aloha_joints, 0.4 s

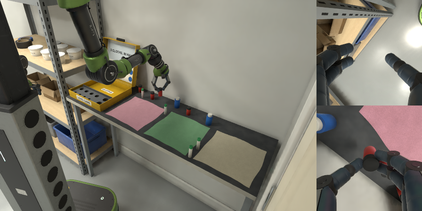R joints 18 7 85 -30 -64 -130, 524 -417 107, 0 0 -100, -47 88 0, 16, tips 0 -17 145, 12 17 147, -12 16 147. L joints 9 -36 118 0 -94 1, 269 250 82, 47 8 -88, -87 -15 -48, 50, tips 0 34 145, 12 -32 147, -12 -32 147. Torso joints 779. Base. Camera -578 -662 718, 82 19 -54, 24 -97 2
[0.150, -0.625, 2.064, 0.003, -1.639, 0.021, 0.39, 0.000, 0.034, 0.145, 0.012, -0.032, 0.147, -0.012, -0.032, 0.147, 0.315, 0.130, 1.485, -0.517, -1.125, -2.261, 0.13, 0.000, -0.017, 0.145, 0.012, 0.017, 0.147, -0.012, 0.016, 0.147, 0.779, 0.000, 0.000, 0.000]

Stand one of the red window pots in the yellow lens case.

[0.151, -0.625, 2.064, 0.003, -1.639, 0.020, 0.40, 0.000, 0.034, 0.145, 0.012, -0.033, 0.147, -0.012, -0.033, 0.147, 0.203, 0.086, 1.622, -0.513, -1.232, -2.279, 0.01, 0.000, -0.009, 0.142, 0.012, 0.009, 0.144, -0.012, 0.009, 0.144, 0.779, 0.000, 0.000, 0.000]
